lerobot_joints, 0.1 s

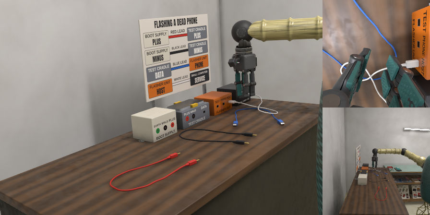R joints 113 65 70 94 -81 -91 -44, 748 -496 92, 0 -1 -100, 95 -32 0, 32. Torso joints 623. Base. Camera -106 685 400, 74 -63 -24, -67 -74 -8
{"j1.pos": 112.9, "j2.pos": 65.1, "j3.pos": 70.4, "j4.pos": 93.9, "j5.pos": -81.1, "j6.pos": -91.2, "j7.pos": -44.2, "grip.pos": 29, "t1.pos": 623.0, "forward.pos": 0.0, "left.pos": 0.0, "turn_left.pos": 0.0}

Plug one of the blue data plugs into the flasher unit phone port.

{"j1.pos": 111.6, "j2.pos": 64.7, "j3.pos": 72.1, "j4.pos": 98.5, "j5.pos": -80.8, "j6.pos": -91.0, "j7.pos": -54.9, "grip.pos": 29, "t1.pos": 623.4, "forward.pos": 0.0, "left.pos": 0.0, "turn_left.pos": 0.0}
